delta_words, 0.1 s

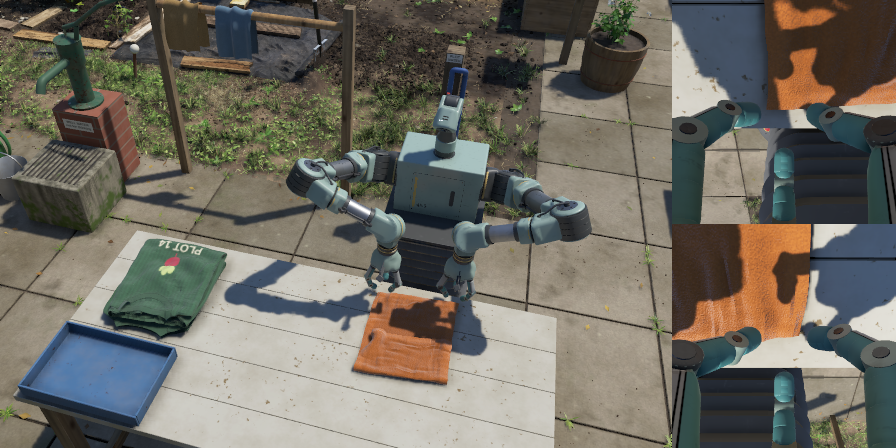R 158 1449 1293, -1 100 0, -70 0 71, 43, tips 0 -29 146, 26 15 147, -25 15 147. L 378 1448 1258, -1 100 0, -97 -1 -25, 42, tips 0 29 147, 26 -15 147, -26 -15 147. Base. Camera 1523, 0 68 73, 100 -1 0

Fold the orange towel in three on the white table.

R left 1 down 1 tipaway 0 open 1t500500500i501501500m499500500 L left 1 down 1 close 1t500500500i500500500m499499500 B500500500
